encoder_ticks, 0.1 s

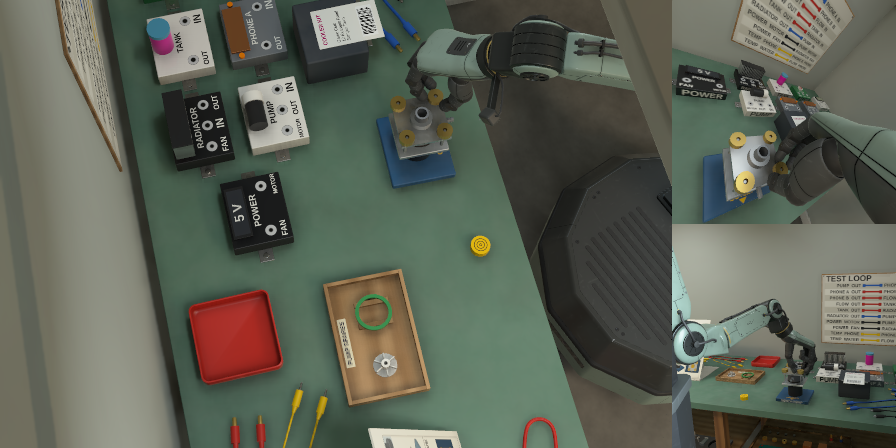R joints 39 7 94 -18 -68 30, 475 -374 136, 0 0 -100, 38 -92 0, 20, tips 26 38 148, 31 78 150, 6 77 149, -13 51 67. Torso joints 825. Base. Camera 1051 163 1591, -20 -29 -94, -83 56 1
2492,2122,3119,1844,1271,2393,20,26,38,148,31,78,150,6,77,149,-13,51,67,825,0,0,2048

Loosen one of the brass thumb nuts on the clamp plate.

2491,2123,3118,1841,1268,2400,33,21,32,149,31,83,150,7,84,149,-13,48,76,825,0,0,2048
